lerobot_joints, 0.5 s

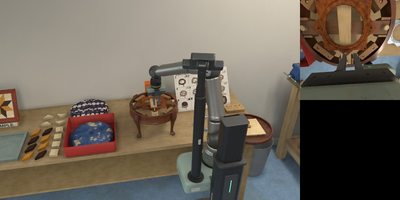R joints 4 15 49 101 -12 70 49, 399 277 246, 0 -1 -100, -1 -100 1, 21. Torso joints 408. Base. Camera -1094 515 1224, 84 -11 -53, -16 -99 -5
{"j1.pos": 3.8, "j2.pos": 14.6, "j3.pos": 49.1, "j4.pos": 101.0, "j5.pos": -11.8, "j6.pos": 70.1, "j7.pos": 49.0, "grip.pos": 19, "t1.pos": 407.9, "forward.pos": 0.0, "left.pos": 0.0, "turn_left.pos": 0.0}

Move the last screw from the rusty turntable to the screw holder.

{"j1.pos": 0.8, "j2.pos": 17.0, "j3.pos": 48.7, "j4.pos": 101.6, "j5.pos": -13.7, "j6.pos": 67.8, "j7.pos": 52.5, "grip.pos": 19, "t1.pos": 408.0, "forward.pos": 0.0, "left.pos": 0.0, "turn_left.pos": 0.0}
